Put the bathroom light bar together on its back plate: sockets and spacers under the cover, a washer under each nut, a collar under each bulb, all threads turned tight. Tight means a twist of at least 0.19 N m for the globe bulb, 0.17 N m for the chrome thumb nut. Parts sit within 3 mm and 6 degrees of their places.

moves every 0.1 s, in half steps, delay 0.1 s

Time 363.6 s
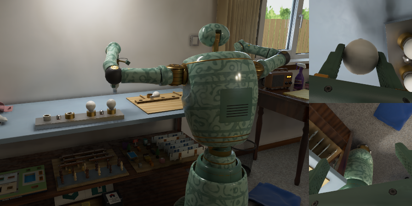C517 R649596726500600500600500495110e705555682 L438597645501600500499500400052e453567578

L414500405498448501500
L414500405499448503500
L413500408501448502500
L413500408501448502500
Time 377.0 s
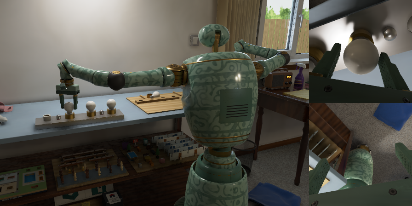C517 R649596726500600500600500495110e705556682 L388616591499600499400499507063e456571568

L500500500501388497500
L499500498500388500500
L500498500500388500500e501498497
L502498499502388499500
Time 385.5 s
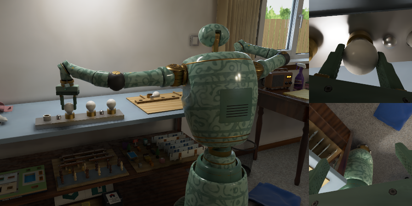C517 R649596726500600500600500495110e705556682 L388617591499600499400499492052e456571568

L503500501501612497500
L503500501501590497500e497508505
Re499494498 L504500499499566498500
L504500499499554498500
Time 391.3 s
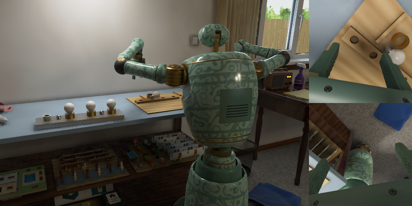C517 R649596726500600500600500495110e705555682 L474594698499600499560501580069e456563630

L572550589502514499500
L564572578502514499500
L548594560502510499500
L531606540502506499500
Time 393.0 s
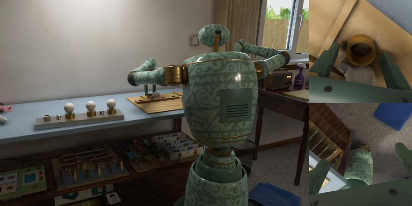C517 R649596726500600500600500495110e705556682 L493629721500600500569500572069e472585652

L500506500
hold
hold
L499498498500500500460
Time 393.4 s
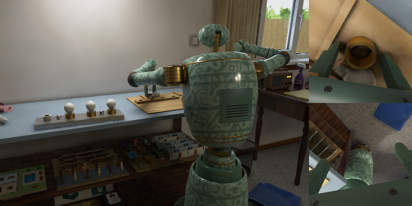C517 R649596726500600500600500495110e705556682 L493630721500600500569500572069e472586652

L499498498500500500460
L500498500500500500460
L500498500500500500490
L502498499500500500490
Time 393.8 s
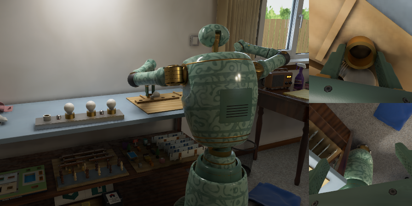C517 R649596726500600500600500495110e705556682 L493630721500600500569500572049e472586652

L501498497500500500490
hold
hold
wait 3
L500482500
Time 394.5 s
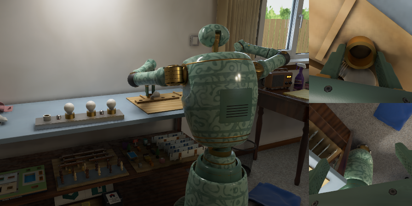C517 R649596726500600500600500495110e705556682 L493630721500600500569500572049e472586652

L500462500
L499434498
L499416498
L501422497
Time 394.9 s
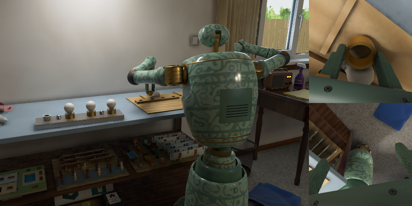C517 R649596726500600500600500495110e705556682 L493623721500600500569500572049e471582653

L501444497
L500472500
L500490500
hold
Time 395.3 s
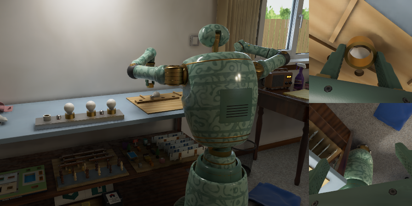C517 R649596726500600500600500495110e705555682 L493611721500600500569500572049e471573654

hold
hold
B497506496
B493517490
B488529484
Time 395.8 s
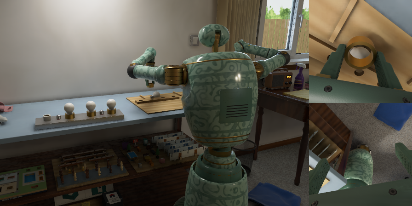C517 R650596726500600500600500495110e704555681 L493610721500600500569500572049e471573654

B485538479
B482544475
B481547473
B481547473
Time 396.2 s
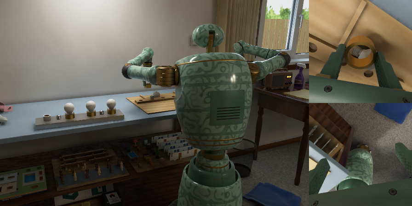C517 R644596712500600500599500489110e697555664 L488610716500600500574500568049e462573651

B483543475
B486536480
B489526486
B494514492
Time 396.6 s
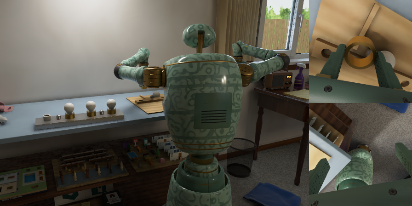C517 R637596695500600500598500482110e686556644 L481610711500600500578500562049e451573648

hold
hold
hold
hold
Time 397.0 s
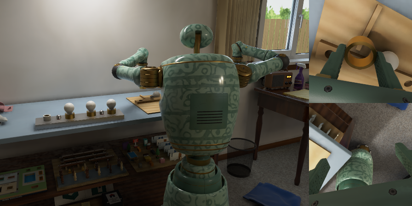C517 R636596693500600500598500480110e684556640 L481610711500600500579500561049e449573648

hold
hold
hold
L496482495
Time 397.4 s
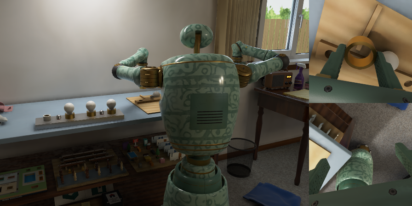C517 R636596693500600500598500480110e684556640 L480610710500600500579500561049e449573648

L490464487500498500500
L468450464500490500500
L446446439500480500500
L426456418500466500500
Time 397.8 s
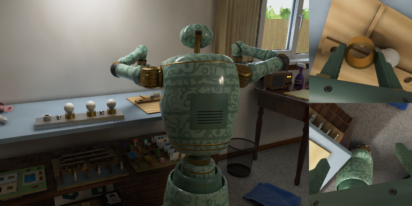C517 R636596693500600500598500480110e684556640 L477604707500600500577500564049e446569645

L416472405498454501500
L413486402497448499500
L411492402497446499500
L410496400497446499500
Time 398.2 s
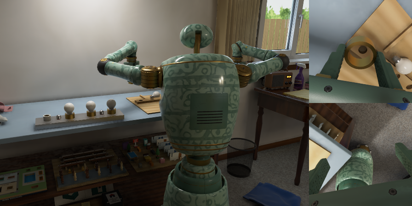C517 R636596693500600500598500480110e684556640 L461598689500600501554499584049e430564626

L412500400498446501500
L412500400498446501500
L410500400497446499500
L410500400497446499500
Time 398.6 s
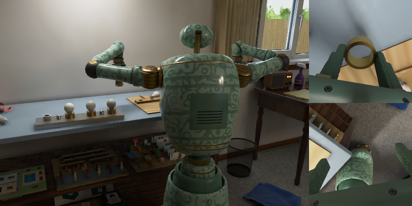C517 R636596693500600500598500480110e684556640 L442597668500600501517499598049e420564601

L410500400498446501500
L410500400498444501500
L411500402498444501500
L410500400498446501500
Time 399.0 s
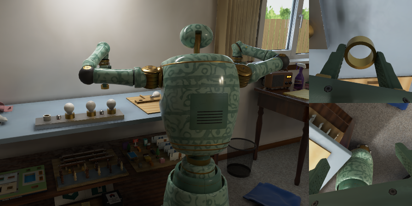C517 R636596693500600500598500480110e684556640 L425597649501600501483499598049e419568578

L411500402498446501500e520500416
L411500402498446501500e522482424
L410498400498446501500e527466427
L411498402498446501500e527468439
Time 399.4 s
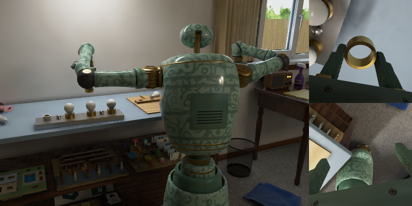C517 R636596693500600500598500480110e684555640 L404597626501600500441500581049e423568560

L411498402499446503500e523482453
L411500402501446502500e515496468
L413504402501446502500e510502478
L413512403498448501500e505506490
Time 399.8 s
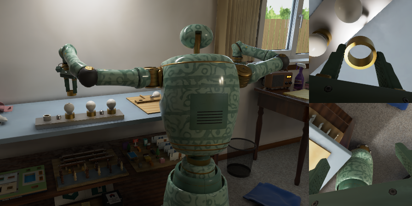C517 R636596693500600500598500480110e684556640 L387597607500600500417500555049e428563550

L414524405498452501500e500512500
L421546414498462501500e496524508
L434562429499476503500
L456566453499488503500
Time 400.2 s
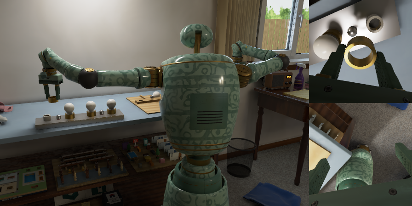C517 R636596693500600500598500480110e684556640 L367603585501600500402501519049e428566550

L479556479
L494536494
L499516498
L500506500
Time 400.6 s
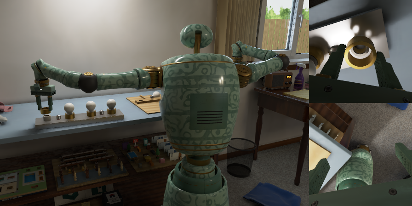C517 R636596693500600500598500480110e684556640 L361614578500600500401500514049e427570550

L501504502
hold
hold
hold
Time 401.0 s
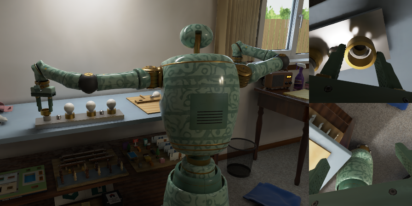C517 R636596693500600500598500480110e684556640 L361616578500600500401500514049e427571550

L501500502
L502504506
L502506508501500502500
L502508506
L501508504503498501500
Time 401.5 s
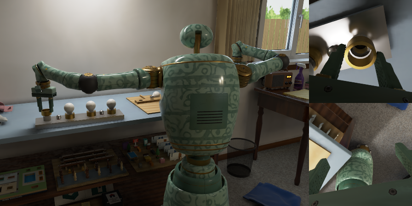C517 R636596693500600500598500480110e684556640 L361617579499600500401499514049e427571550

L501510502
L500510500500500500500
L500510500
L500510500
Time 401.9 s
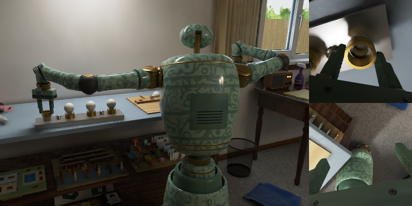C517 R636596693500600500598500480110e684556640 L361619580499600501401499513049e428572550

L499510498
L499510498
L500510500
L502510499
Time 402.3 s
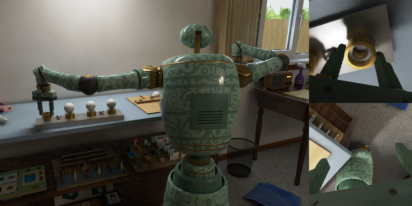C517 R636596693500600500598500480110e684556640 L361622580499600501401499513049e428572550

L501510497
L499510498
L500510500
L500510500
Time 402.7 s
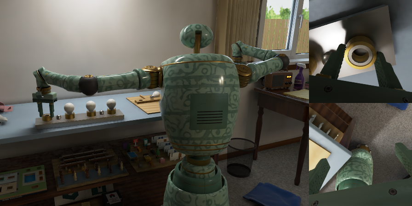C517 R636596693500600500598500480110e684556640 L361624580499600500401499513049e428573549

hold
hold
L500500500
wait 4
L499500498500500500512
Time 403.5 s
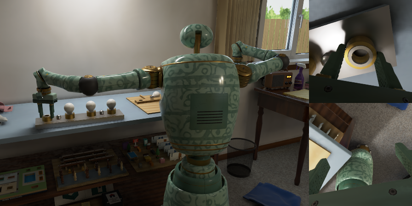C517 R636596693500600500598500480110e684556640 L361625580499600500401499513049e428573549

hold
hold
hold
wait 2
L500484500
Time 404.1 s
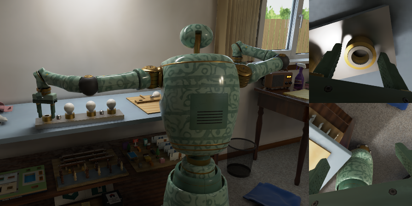C517 R636596693500600500598500480110e684556640 L361625580499600500401499513061e428573550

L503464503500502500500
L510436513500510500500
L519414528501520502500
L532412549499536503500
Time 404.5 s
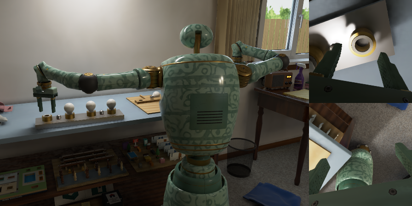C517 R636596693500600500598500480110e684556640 L362617581499600501401499517061e428571550

L545426570499552503511e493486513
L552448584496562501500e491494519
L555466590496566501500e489494524
L557482589496568501500e487498527
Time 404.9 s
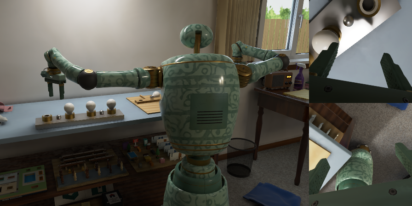C517 R636596693500600500598500480110e684555640 L372601597497600500416498554072e427567552

L560490590498568501500e488504529
L562496590498566501500e487504533
L563500589496566501500e485504540
L563500589496566501500
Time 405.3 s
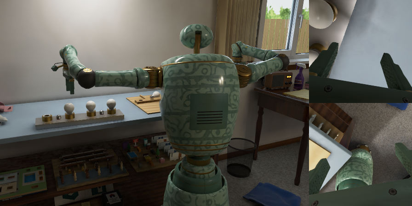C517 R636596693500600500598500480110e684556640 L385599617495600499452499588072e424567558

L565498587496566501500
L566500584496566501500
L568500584496566499500
L570498583496566499500
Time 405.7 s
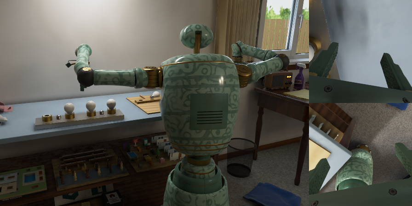C517 R636596693500600500598500480110e684556640 L399599636494600498500502600072e421567569

L571498580496566499500
L573498578494566500500
L574500575494564500500
L578500574494564500500e503498577
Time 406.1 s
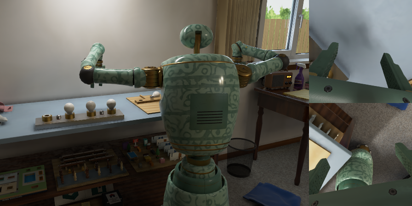C517 R636596693500600500598500480110e684556640 L414599653493600496548507587072e419568585

L579498572494564500500
L580496569494566500500
L584500568494566500500e519486580
L585500566493566498500e524474578
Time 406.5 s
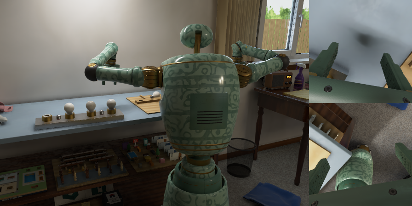C517 R636596693500600500598500480110e684555640 L431599669490599495584511554072e421567603

L585498564493564498500e531470578
L586498561491564499500e535478577
L588498561491564499500e541478577
L590500560491564499500e547486577
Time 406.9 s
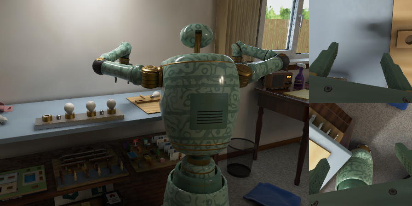C517 R636596692500600500598500480110e684555640 L450599683488599493599512507072e427562620

L591496557493564498500e555482577
L592498553491566497500
L592500553491566497500e567494573
L594504552491564497500e571496568
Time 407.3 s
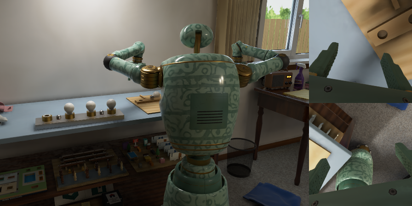C517 R636596692500600500598500480110e684555640 L469599695486599491591509459072e439558637

L596506552491564497500
L598516551491562497500
L598532551491556497500
L588556548493540498500
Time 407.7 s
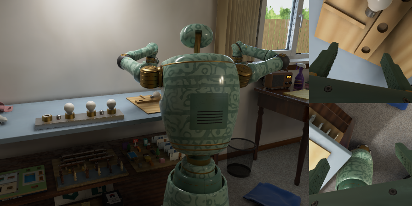C517 R636596692500600500598500480110e684555640 L488601705484598490566504425072e456559652

L573572538497526499500
L543572522500512500500
L518558509
L503536503
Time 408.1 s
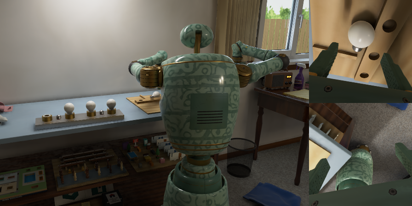C517 R636596693500600500598500480110e684555640 L503616714482598490548499412072e472570660

L500516500
hold
hold
hold
L500514500499500498500
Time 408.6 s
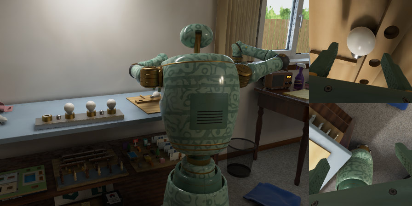C517 R636596693500600500598500480110e684555640 L504619714482598490548500412072e473574660

L500528500
L498540501
L498542501502500499500
L500530500
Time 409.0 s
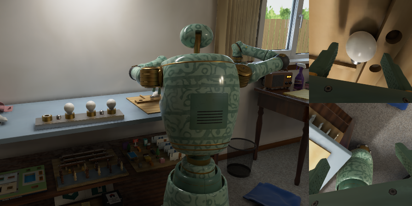C517 R636596693500600500598500480110e684555640 L504625714483598490548499412072e473578660

L500512500
hold
hold
L501500497500500500460
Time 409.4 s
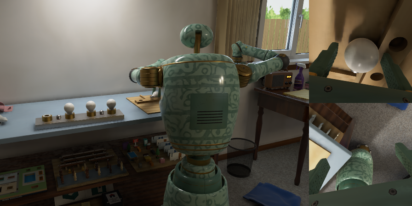C517 R636596693500600500598500480110e684555640 L504629714483598490548500412072e473581659

L499500498500500500460
L499498498500500500460
L500498500500500500490
L500498500500500500490
